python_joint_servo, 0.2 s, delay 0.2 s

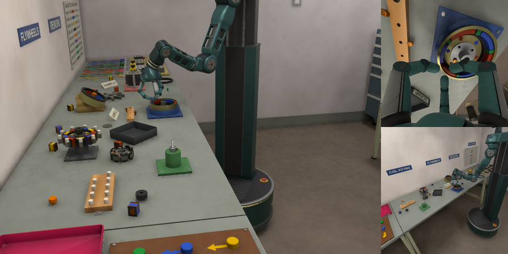R joints 30 19 100 -25 -91 -141, 439 -249 857, -1 6 -100, -27 96 6, 22, tips 0 -19 136, 17 10 136, -17 10 136. Torso joints 671. Base. Camera 1907 550 1321, -87 -36 -34, -38 93 -2
arm.servo_j([0.518, 0.339, 1.737, -0.430, -1.583, -2.469])
arm.gripper.move(0.022)
arm.move_thumb(0.000, -0.019, 0.136)
arm.move_index(0.017, 0.010, 0.136)
arm.move_middle(-0.017, 0.010, 0.136)
torso.move(0.671)
base.move(0.000, 0.000, 0.000)

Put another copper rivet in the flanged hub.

arm.servo_j([0.633, 0.475, 1.437, -0.312, -1.292, -2.670])
arm.gripper.move(0.023)
arm.move_thumb(0.000, -0.020, 0.136)
arm.move_index(0.017, 0.010, 0.137)
arm.move_middle(-0.017, 0.010, 0.137)
